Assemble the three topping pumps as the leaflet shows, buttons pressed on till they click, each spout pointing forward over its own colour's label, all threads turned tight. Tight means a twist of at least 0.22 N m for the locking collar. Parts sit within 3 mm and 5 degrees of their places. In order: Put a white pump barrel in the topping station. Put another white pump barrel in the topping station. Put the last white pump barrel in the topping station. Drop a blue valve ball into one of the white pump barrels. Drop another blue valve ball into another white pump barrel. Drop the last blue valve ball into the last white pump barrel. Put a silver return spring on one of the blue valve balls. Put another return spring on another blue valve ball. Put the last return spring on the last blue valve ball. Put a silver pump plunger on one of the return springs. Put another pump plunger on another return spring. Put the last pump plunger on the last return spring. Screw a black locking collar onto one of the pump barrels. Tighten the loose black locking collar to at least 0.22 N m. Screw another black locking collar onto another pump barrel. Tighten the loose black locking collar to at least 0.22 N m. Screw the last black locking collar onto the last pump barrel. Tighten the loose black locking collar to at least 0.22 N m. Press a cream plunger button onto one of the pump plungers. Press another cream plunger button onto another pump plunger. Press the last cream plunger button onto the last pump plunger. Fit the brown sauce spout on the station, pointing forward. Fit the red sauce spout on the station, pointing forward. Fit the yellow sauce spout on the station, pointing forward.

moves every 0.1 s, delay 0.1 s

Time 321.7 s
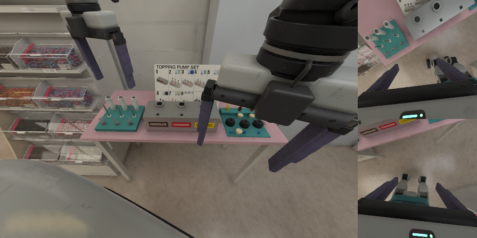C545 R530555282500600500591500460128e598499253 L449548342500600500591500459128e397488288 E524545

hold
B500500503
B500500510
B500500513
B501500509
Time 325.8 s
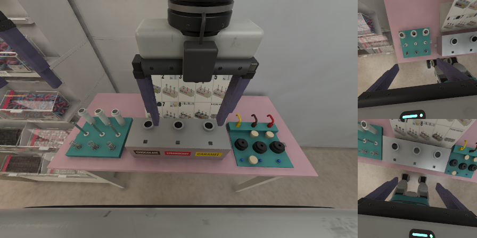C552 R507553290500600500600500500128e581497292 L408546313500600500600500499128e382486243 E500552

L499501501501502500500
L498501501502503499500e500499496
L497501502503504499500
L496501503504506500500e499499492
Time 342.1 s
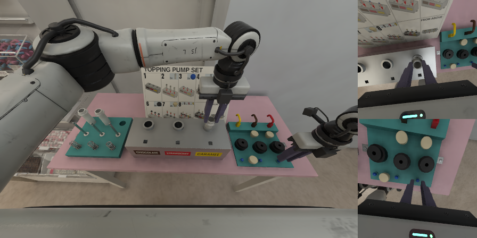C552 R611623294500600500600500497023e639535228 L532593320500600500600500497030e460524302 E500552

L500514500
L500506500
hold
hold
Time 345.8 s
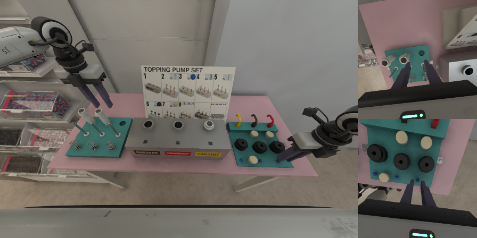C552 R611624294500600500600500497023e639535228 L418594342500600500600500497046e381529276 E500552

L479516504
L491511502
hold
hold
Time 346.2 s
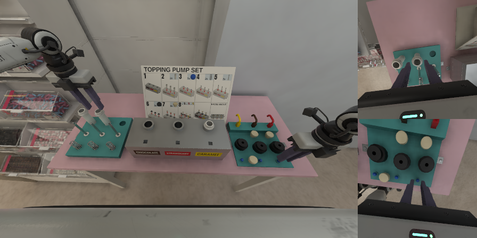C552 R611624294500600500600500497023e639535228 L407600344500600500600500497046e380531274 E500552

hold
hold
hold
L500507501e500498499
L499514501
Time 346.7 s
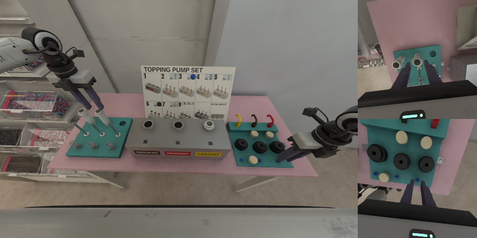C552 R611624294500600500600500497023e639535228 L407600344500600500600500497046e379531274 E500552

L499516500
L500514500
L500508500
L500502500
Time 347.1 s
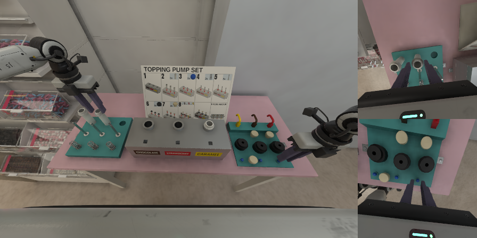C552 R611623294500600500600500497023e639535228 L407606344500600500600500497046e380532274 E500552

hold
hold
L500500500500500500477
hold
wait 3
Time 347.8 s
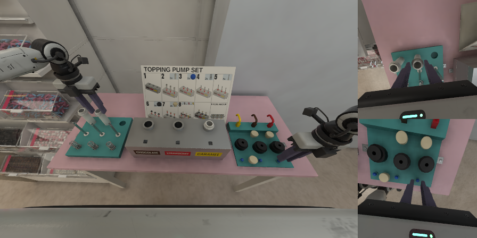C552 R611623294500600500600500497023e639535228 L407606344500600500600500497040e380532274 E500552

hold
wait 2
L500486500500500500490
L502472500
L509460498
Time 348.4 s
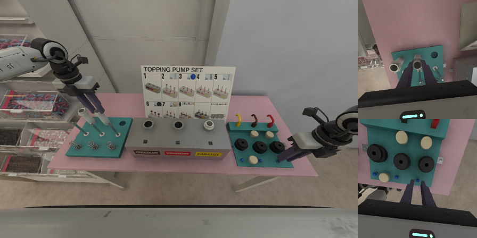C552 R611623294500600500600500497023e639535228 L407604344500600500600500497030e380532274 E500552

L517455495
L526455493
L533459492
L539465491
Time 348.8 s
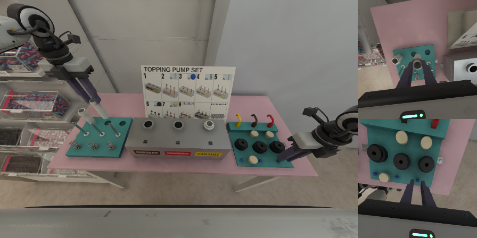C552 R611623294500600500600500497023e639535228 L414586342500600501600500497030e381526275 E500552

L544471490e514484512
L547480489e515487513
L550486488e517488514
L552491488
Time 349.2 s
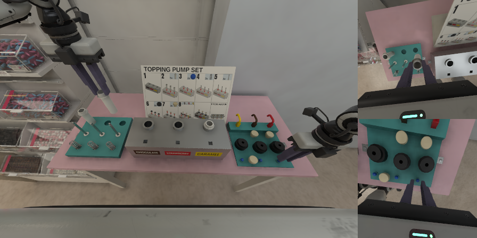C552 R611623294500600500600500497023e639535228 L432573338499600500600501497030e386519280 E500552

L552493488
L552494487
L553494487
L553495488
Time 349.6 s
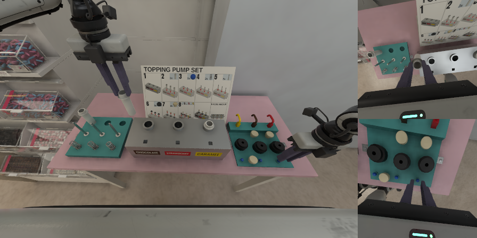C552 R611624294500600500600500497023e639535228 L455569332499600500600501497030e397515288 E500552

L552495488
L552495487e535490514
L552495487e537489512
L552497488e539492511
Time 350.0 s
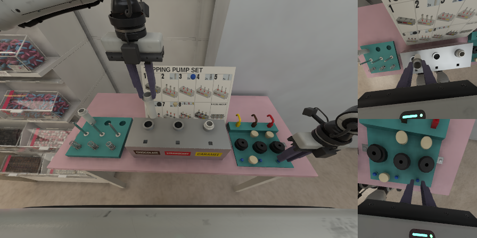C552 R611624294500600500600500497023e639535228 L478567327499600500600501497030e412512295 E500552

L549501489e539496510
L536508492e527502507
L522514495e515505504
L509511498
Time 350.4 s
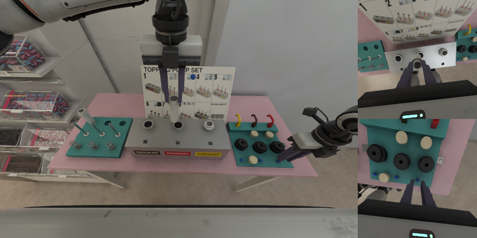C552 R611624294500600500600500497023e639535228 L498568322499600500600501497030e428510300 E500552

L502505499
hold
hold
hold
